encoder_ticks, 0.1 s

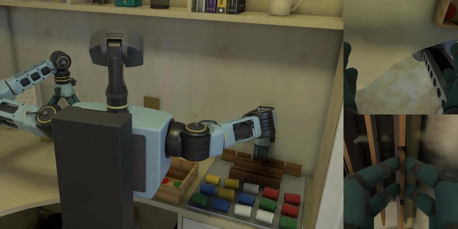R joints 93 47 -114 50 104 -67 9, 603 -448 72, 13 -2 -99, 98 -14 13, 0, tips 19 -6 130, 19 8 130, -19 8 130, -19 -6 130. L joints 129 91 -97 130 -69 114 -46, 311 341 289, 0 0 -100, 0 -100 0, 112, tips 19 66 131, 19 -66 131, -19 -66 131, -19 66 131. Torso joints 656. Base. Camera -824 -389 808, 90 23 -37, 26 -97 3
3107,2585,754,2622,3233,1282,2155,0,19,-6,130,19,8,130,-19,8,130,-19,-6,130,3512,3079,944,3523,1265,3346,1521,112,19,66,131,19,-66,131,-19,-66,131,-19,66,131,656,0,0,2048

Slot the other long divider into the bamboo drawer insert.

3180,2612,761,2677,3213,1219,2184,0,19,17,115,19,-28,103,-19,-27,103,-19,27,104,3510,3083,942,3528,1261,3343,1519,112,19,66,131,19,-66,131,-19,-66,131,-19,66,131,659,0,0,2048
